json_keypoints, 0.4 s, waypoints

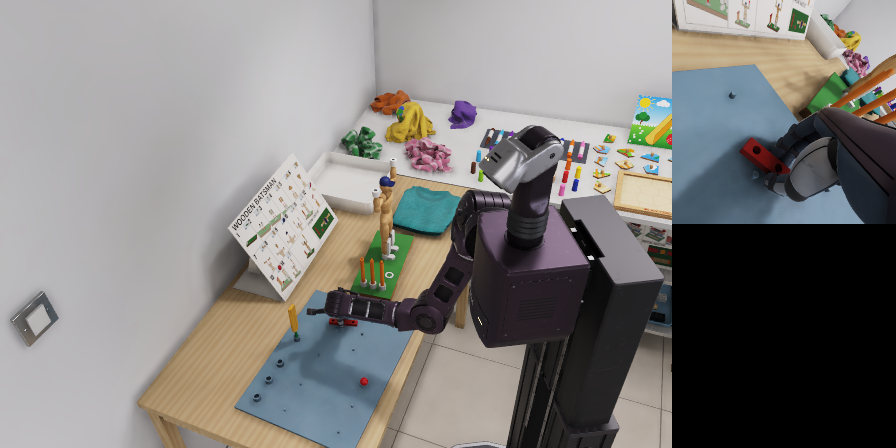R 380 -396 21, 0 0 -100, -24 -97 0, 15, tips 13 24 104, 20 51 105, 5 51 105, -8 34 55, -18 33 50. Base. Camera 392 758 1335, -1 -77 -63, -99 8 -8
{"arm": {"points": [380.1, -395.3, 140.8, 384.5, -379.1, 20.8, 376.2, -412.6, 20.9], "thumb": [12.7, 23.8, 104.4], "index": [20.0, 51.0, 105.4], "middle": [4.8, 51.0, 105.4], "ring": [-8.0, 33.9, 55.2], "little": [-18.0, 33.2, 49.8]}, "base": [0.0, 0.0, 0.000]}

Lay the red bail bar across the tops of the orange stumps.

{"arm": {"points": [380.1, -396.8, 140.7, 382.3, -386.4, 20.8, 377.6, -405.8, 20.7], "thumb": [14.6, 43.8, 97.5], "index": [18.9, 43.3, 102.4], "middle": [4.8, 42.4, 101.2], "ring": [-8.0, 33.9, 52.1], "little": [-17.7, 32.3, 49.1]}, "base": [0.2, 0.3, 0.001]}
